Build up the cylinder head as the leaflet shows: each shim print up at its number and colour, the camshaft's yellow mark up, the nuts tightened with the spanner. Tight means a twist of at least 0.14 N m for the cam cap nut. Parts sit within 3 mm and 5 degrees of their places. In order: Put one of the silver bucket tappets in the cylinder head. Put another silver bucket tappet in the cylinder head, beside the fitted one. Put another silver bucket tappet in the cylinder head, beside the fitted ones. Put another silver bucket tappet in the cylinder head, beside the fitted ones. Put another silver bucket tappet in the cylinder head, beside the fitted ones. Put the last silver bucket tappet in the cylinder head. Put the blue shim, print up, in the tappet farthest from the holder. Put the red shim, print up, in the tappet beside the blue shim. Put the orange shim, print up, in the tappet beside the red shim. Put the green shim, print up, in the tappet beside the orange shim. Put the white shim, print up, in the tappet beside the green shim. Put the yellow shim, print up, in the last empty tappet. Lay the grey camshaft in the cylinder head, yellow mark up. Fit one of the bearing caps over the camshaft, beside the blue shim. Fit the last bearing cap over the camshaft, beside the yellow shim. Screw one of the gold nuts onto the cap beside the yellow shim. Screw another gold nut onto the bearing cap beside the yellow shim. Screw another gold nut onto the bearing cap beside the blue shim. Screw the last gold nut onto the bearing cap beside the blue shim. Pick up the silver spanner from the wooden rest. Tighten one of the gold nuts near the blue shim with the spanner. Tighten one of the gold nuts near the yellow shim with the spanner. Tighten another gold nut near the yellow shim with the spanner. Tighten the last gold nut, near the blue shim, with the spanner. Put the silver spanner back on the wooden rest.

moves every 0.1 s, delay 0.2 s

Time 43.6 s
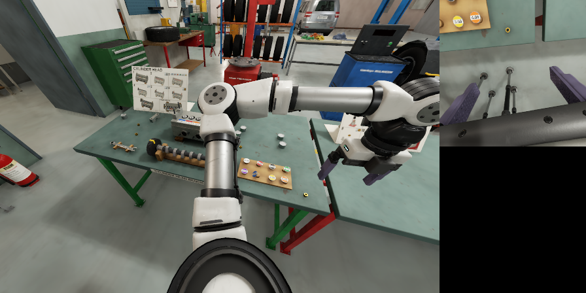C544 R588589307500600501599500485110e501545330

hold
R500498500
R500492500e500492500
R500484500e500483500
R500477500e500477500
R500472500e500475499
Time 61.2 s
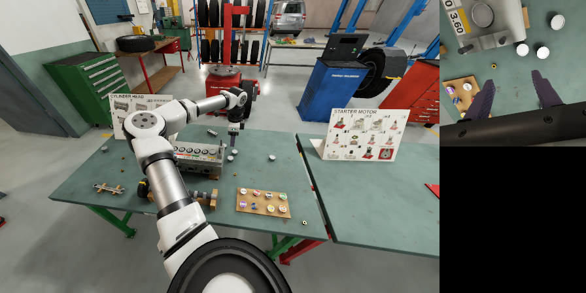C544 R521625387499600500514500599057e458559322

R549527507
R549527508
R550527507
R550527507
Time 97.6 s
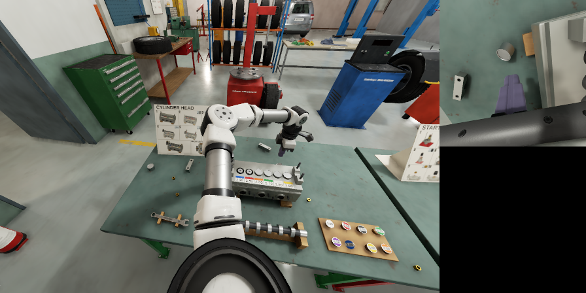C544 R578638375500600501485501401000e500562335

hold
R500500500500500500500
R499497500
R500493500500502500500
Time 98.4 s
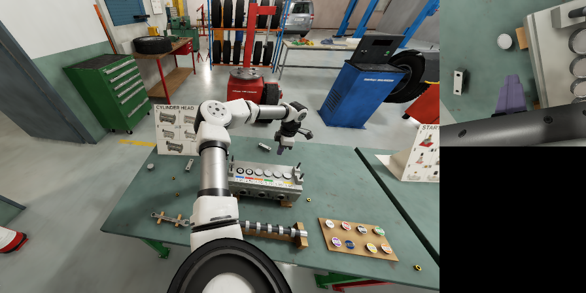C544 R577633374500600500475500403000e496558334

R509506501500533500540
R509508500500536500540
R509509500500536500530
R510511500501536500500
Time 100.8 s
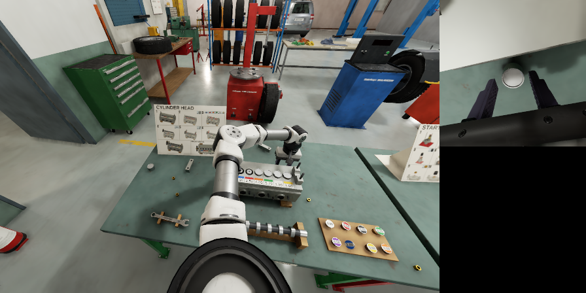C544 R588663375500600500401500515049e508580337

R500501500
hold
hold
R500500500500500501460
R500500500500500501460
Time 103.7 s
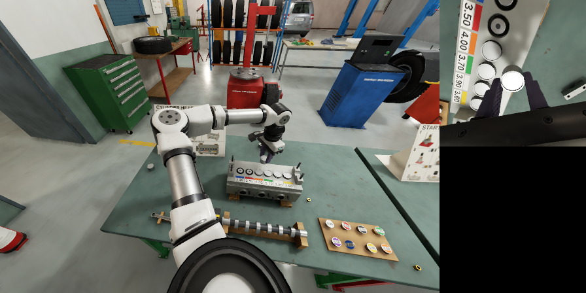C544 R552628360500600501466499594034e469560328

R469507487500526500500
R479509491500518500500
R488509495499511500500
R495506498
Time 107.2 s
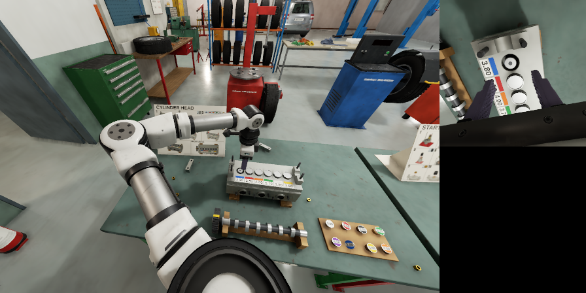C544 R526624354500600501515499599057e446560314

R450498510500500500500
R448508510
R448515511
R448517511
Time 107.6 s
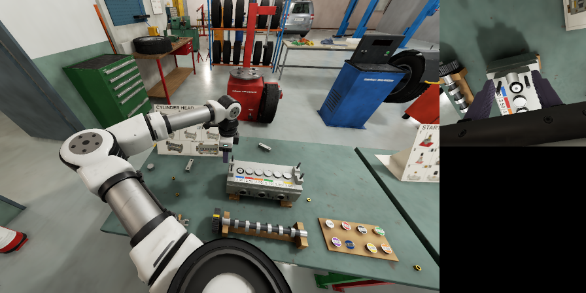C544 R504620359500600501515499599057e433559300

R448518510
R448519510
R448518510
R448518510
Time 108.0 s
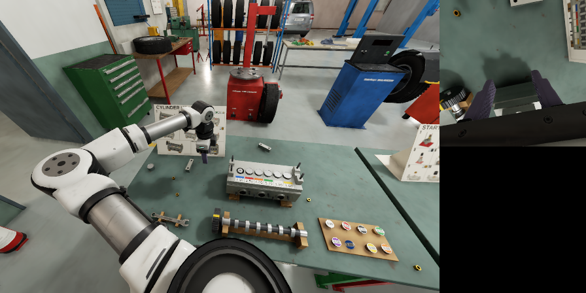C544 R482628363500600501515499599057e426565291

R448518510
R448518511
R448518511
R449518510
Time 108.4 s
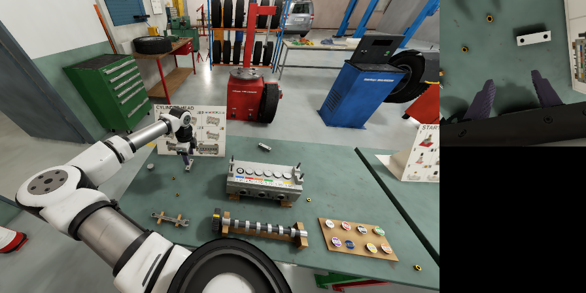C544 R463634367500600501515499599057e423568286

R448518510
R448518510501500500500
R448518511
R448517511
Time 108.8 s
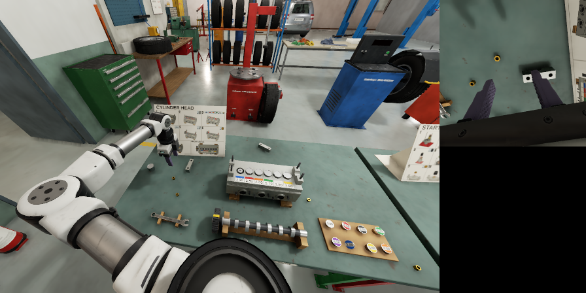C544 R441642372500600501515499599057e421573283

R449517511
R449518510
R451518510
R454517510
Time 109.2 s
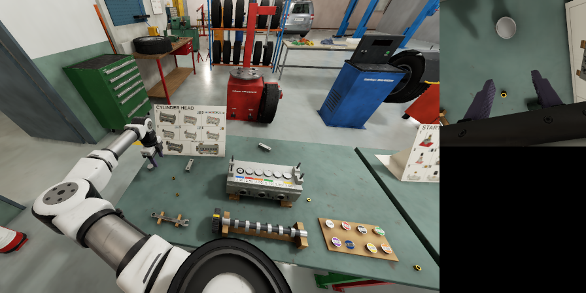C544 R417650377501600501515499599057e422580286

R464514508
R476510505
R489506503501500501500
R496502502
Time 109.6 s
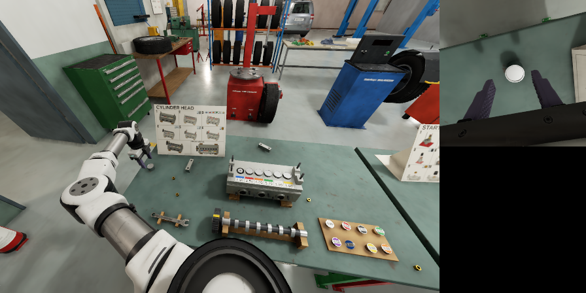C544 R402657380501600501515499599057e426585293

hold
hold
hold
hold
R504502500500500500492
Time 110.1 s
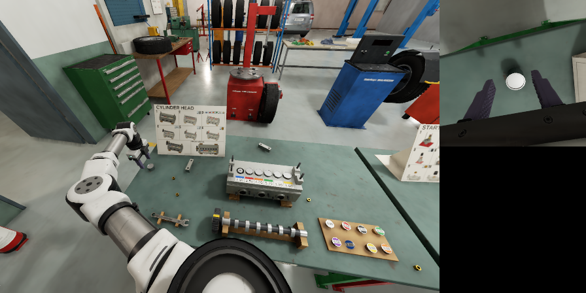C544 R401657380500600501515499599057e426585293

R507505500
R509509499
R508512499499499500500
R507513499
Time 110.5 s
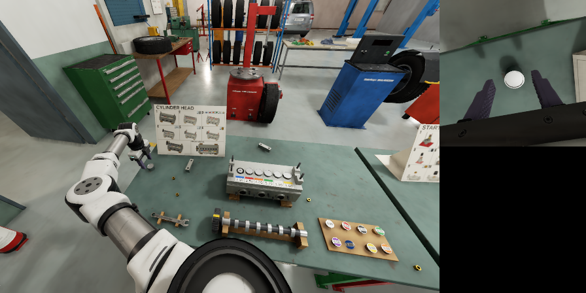C544 R402658380500600501515499599053e426586293

R505512500
R502509500
R501507500
R500504500
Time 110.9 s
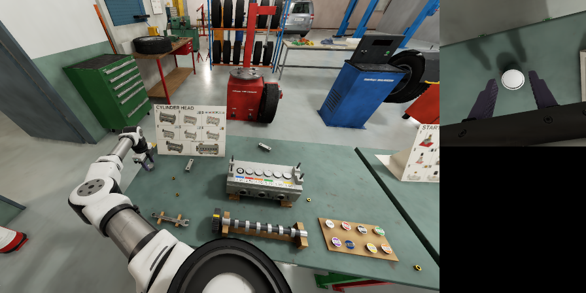C544 R405664380500600501514499599049e426588293

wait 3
R500500500500500500460
R500500500500500500460
R500500500500500500460
hold
hold
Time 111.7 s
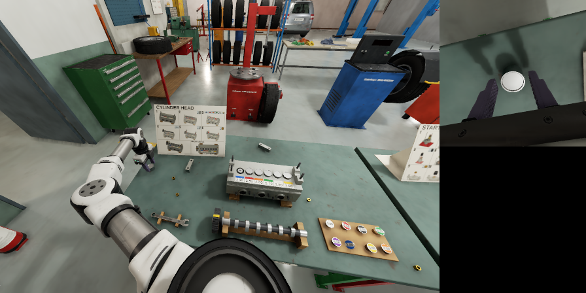C544 R405665380500600501514499599049e426589293

R500500500500500500466
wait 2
R500496500
R500489500
R503480500
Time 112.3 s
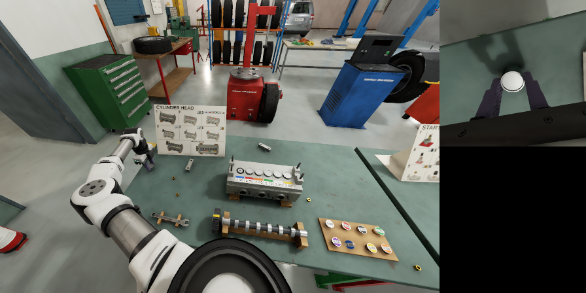C544 R405665380500600501514499599034e426589293

R509472498
R520470495
R532471493e491486483
R543475491e491487484
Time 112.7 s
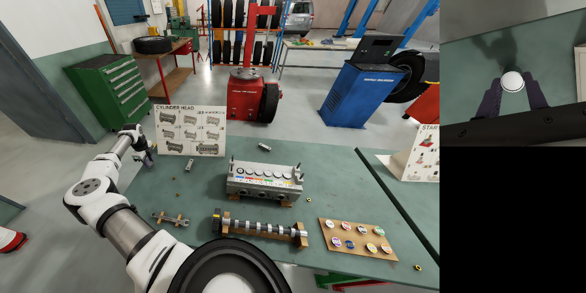C544 R408656379500600501514499599034e424583289

R549478490
R552480489
R554481489
R554480489
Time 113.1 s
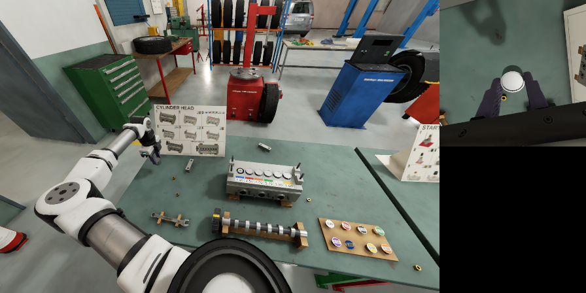C544 R423647376499600501514499599034e421578285

R554480489
R553480489
R553480489
R554480489
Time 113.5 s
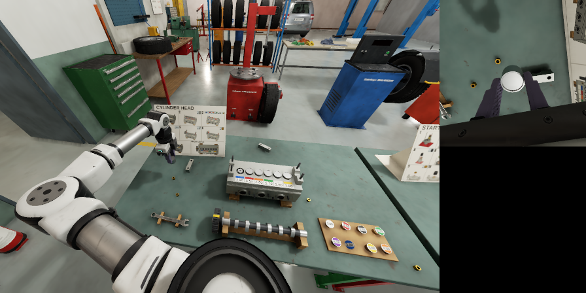C544 R445639371499600501514499599034e421573283

R554480489
R553480489
R553480489
R553480489
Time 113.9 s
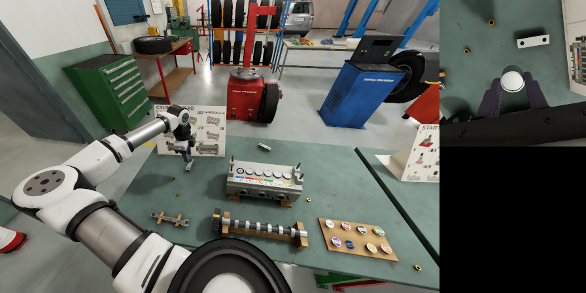C544 R470629366499600501514499599034e424565287

R553480489500501500500
R553480489
R552480490
R552483489
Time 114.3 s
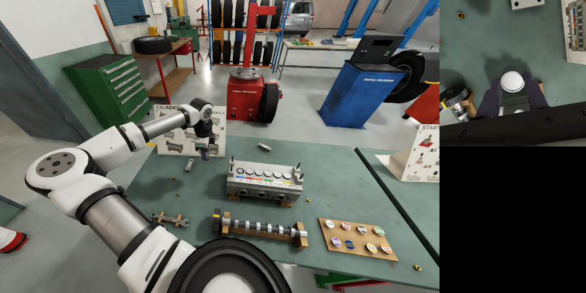C544 R492621361499600502515498599034e430559295

R552488489
R549500490
R542515492
R532528494
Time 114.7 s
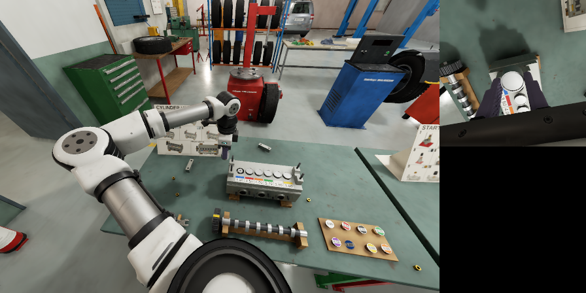C544 R511615356499600502515498599034e437556303

R521534495
R512532497
R505524499
R501514500500500500500
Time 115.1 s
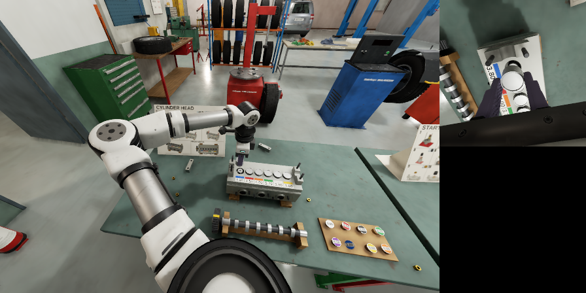C544 R525625354499600501515499599034e444559311

hold
hold
hold
hold
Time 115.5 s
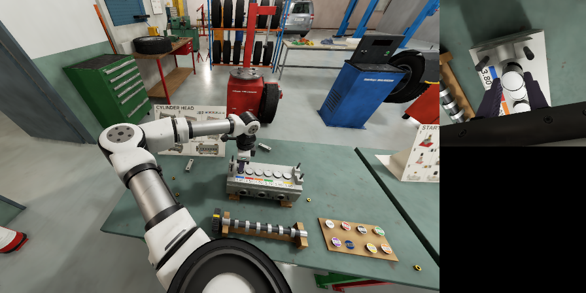C544 R526632353500600501515499599034e445562313

R500504500
R500507500
R500507500499500500500
R500505500
R500506500
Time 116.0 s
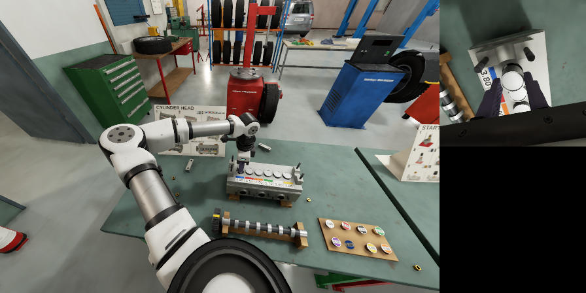C544 R526634353499600501515499599034e445563313

R500507500e499508501
R500508500
R500509500
R500509500
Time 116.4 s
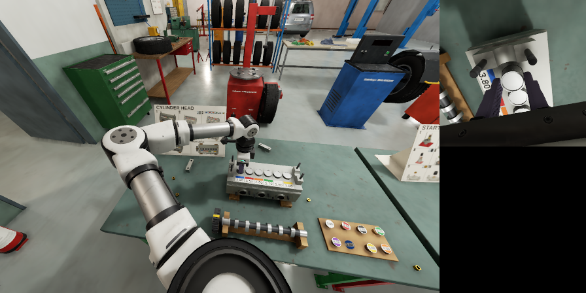C544 R526636353500600501515499599034e445566314

R500507500
hold
hold
R500501500500500500516
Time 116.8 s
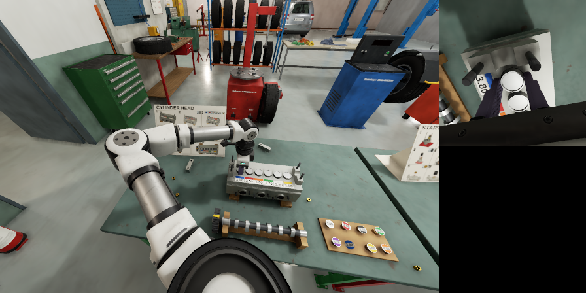C544 R526639353500600501515499599034e445567314

hold
hold
hold
hold
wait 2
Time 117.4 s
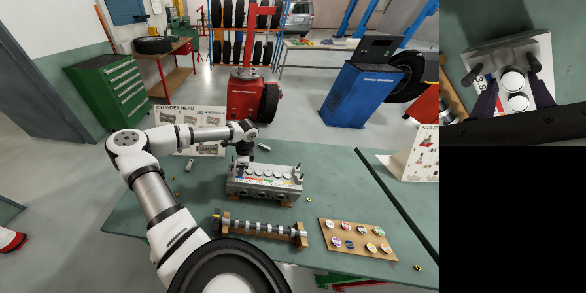C544 R526640353500600501515499599050e445567314

hold
R502493498500501500500
R505487496500504500495
R514483491500512500500
R523485484500520500500
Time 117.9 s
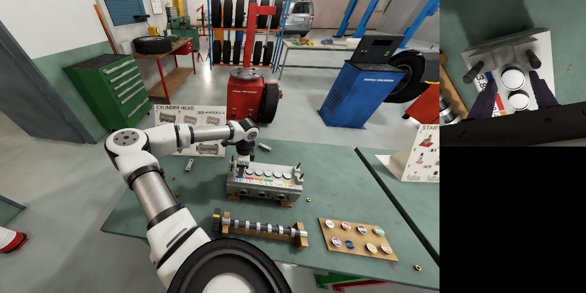C544 R527638353500600501516499599050e445566314

R533490478500528500500
R540495473500534500500
R543499471500537499500
R543501471500537499500
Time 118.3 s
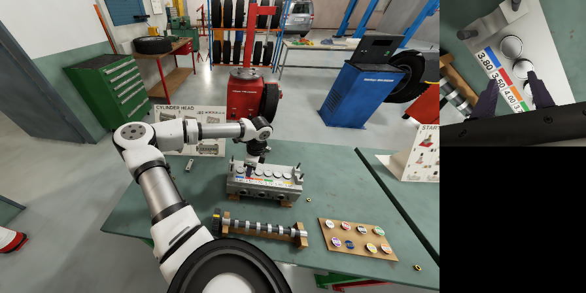C544 R537633346500600501547499588045e450564317

R543503471500537500500
R544504470500537500500
R544507470499537500500
R543510471499537500500
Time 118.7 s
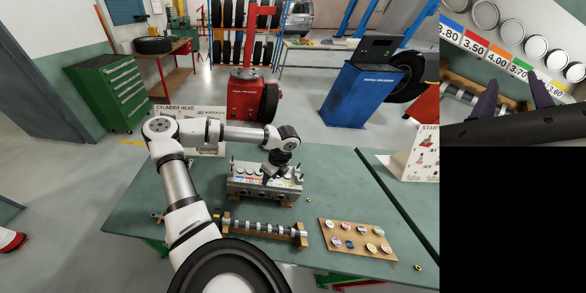C544 R555633333500600501586499552045e463565326

R543513471500537499500
R543514471500537499500
R543515470500537500500
R543516471500537500500
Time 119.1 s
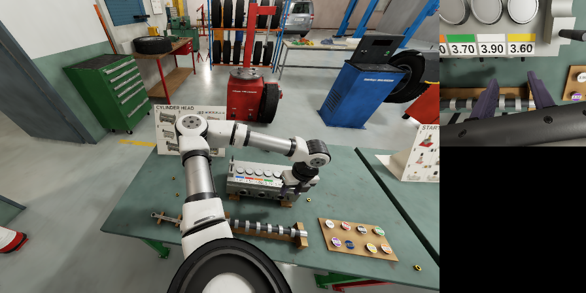C544 R576638319501600501600499493045e486569334

R543516471500537499500
R543515471500537499500
R543516470500537499500
R544516470500537500500
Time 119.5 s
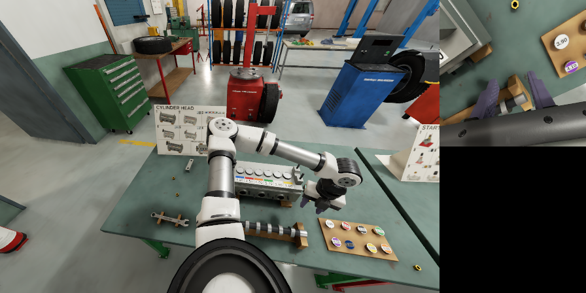C544 R591644308501600500586500448045e502573336

R543516471500537500500
R543516471500537499500
R541515472499536499500
R538515474500533500500
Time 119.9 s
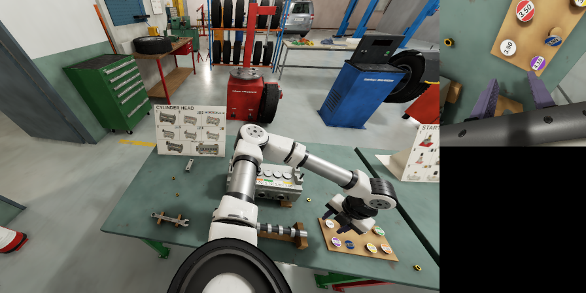C544 R612652294500600500541500409045e530579333

R530513480500526499500
R521510486500518499500
R510506494500509499500
R503502498
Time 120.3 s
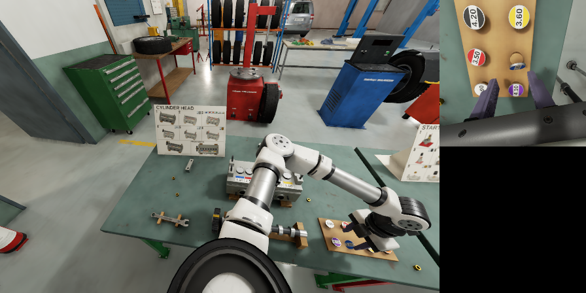C544 R624657285500600499503499400045e544582327

hold
hold
R499504499501497500500
R499508497502495501500
R499509497501496501500
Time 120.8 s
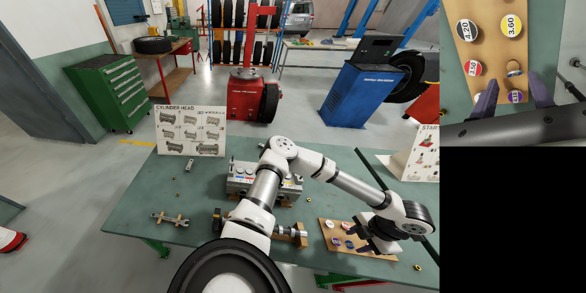C544 R625658284501600499501499400045e545583326

R500507499
R500508501
R500510500
R500509500
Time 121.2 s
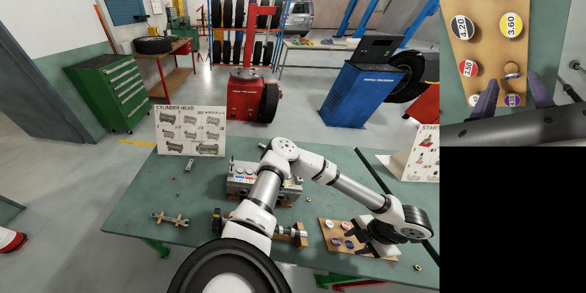C544 R625661283500600501506501400045e546584326

R500507500
hold
hold
R500500500
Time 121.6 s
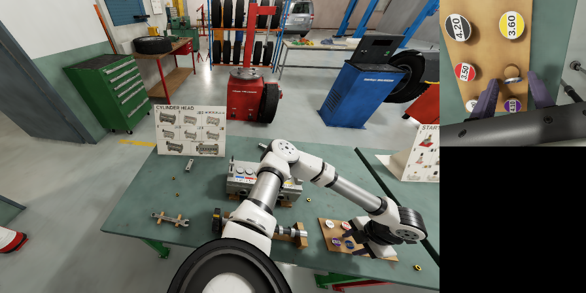C544 R625665284500600501506501400045e546586325

hold
R500500500500500500460
R500500500500500500460
R500500500500500500460
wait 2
R500500500500500500468
R500499500
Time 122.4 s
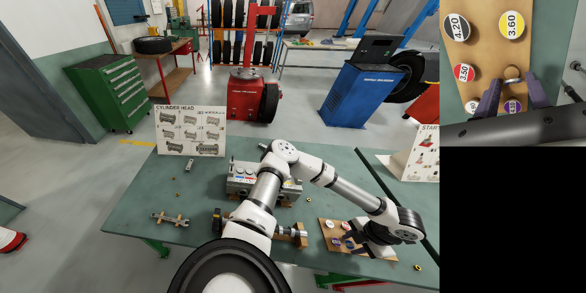C544 R625665284500600501506501400032e547586325

R501496500
R503492499
R506493500
R508496500
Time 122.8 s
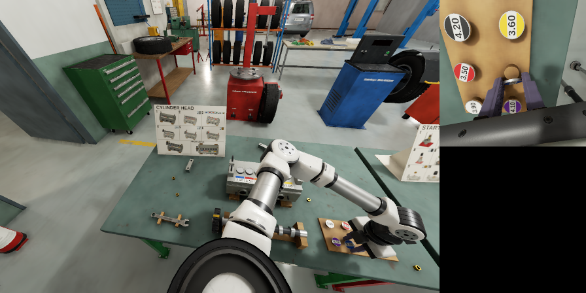C544 R625664284500600501506501400028e547585325

R507501500
R504506500
R502509500
R501509500
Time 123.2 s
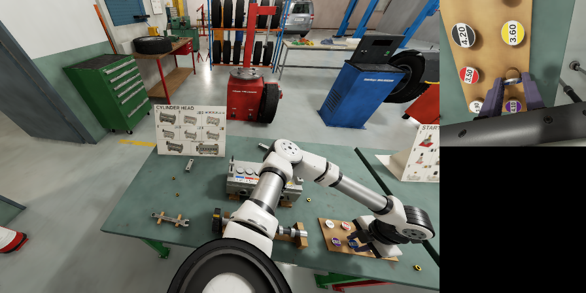C544 R627662284499600501506501400029e549585324

R500507501
hold
hold
hold
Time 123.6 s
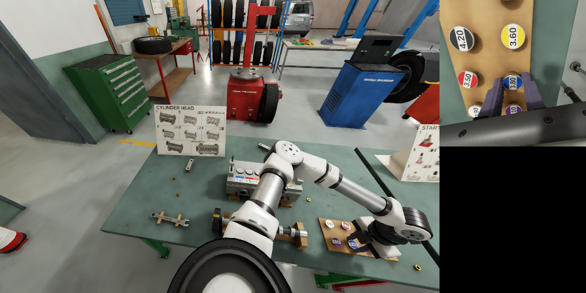C544 R628664284500600501505501400029e549586324

R499503500501499500510
R499502500501499500508
R499502500500500500500
hold
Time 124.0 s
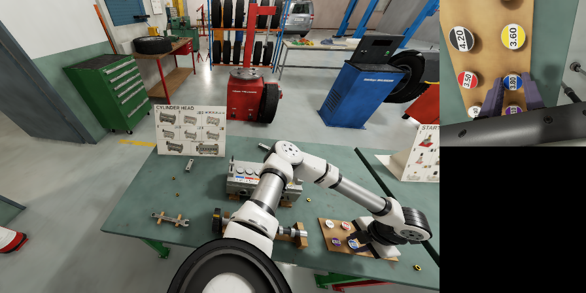C544 R628665284500600501506501400030e549586324

hold
hold
hold
hold
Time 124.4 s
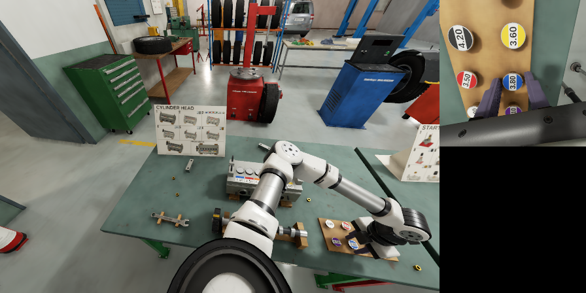C544 R628665283500600501506501400036e549586324

R500498501
R501496501500500500464
hold
hold
hold
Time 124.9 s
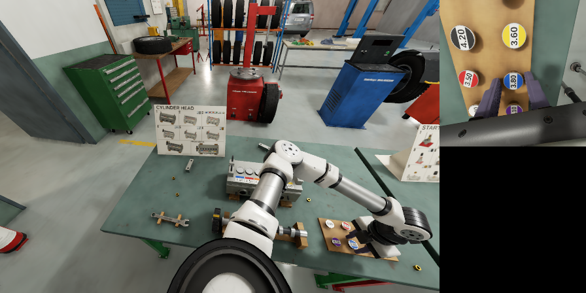C544 R628664284500600501506501400036e549585324

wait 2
R498494501500498500500
R494487503500495500500
R485480509500488500500e484494509
R476478515500480500500e473492514
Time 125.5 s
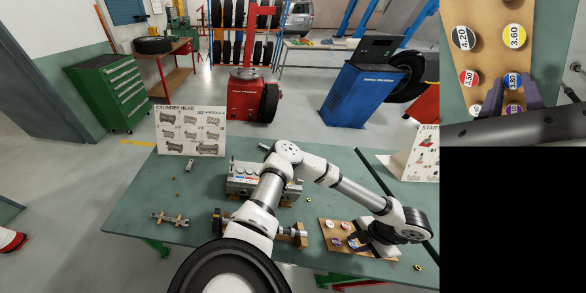C544 R627662284500600501508501400028e547584325

R467479522500471500500
R461482526500466501500
R458483528500463501500
R457484528500463501500
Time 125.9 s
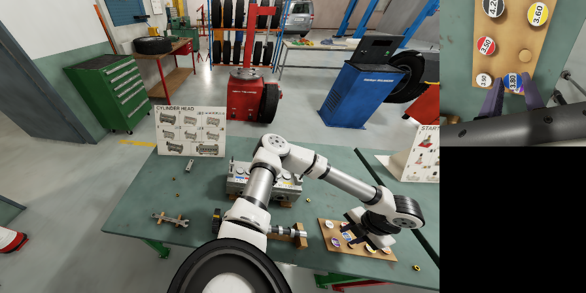C544 R619656290500600501534501406028e538582330

R458483528500463501500
R458483528500463501500
R457483528500463501500
R457484528500463500500
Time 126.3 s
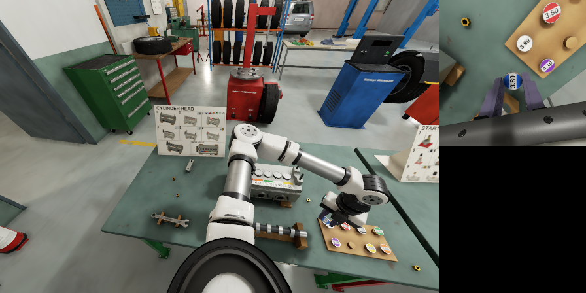C544 R599648303499600501581501442028e513576336

R458484528500462500500
R458484528500462500500
R458485528499463501500
R458486528499463501500
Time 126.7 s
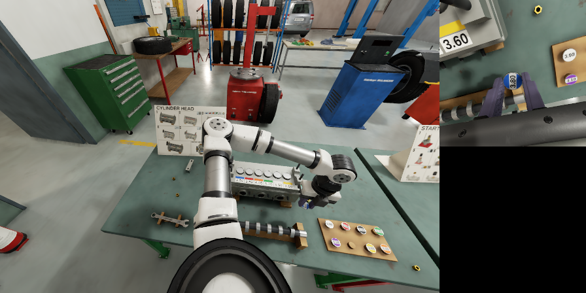C544 R581641315499600500600501492028e491571335

R458489528500463501500
R458491528501463500500e456496484
R458492528500463500500e457497482
R458494528500463500500
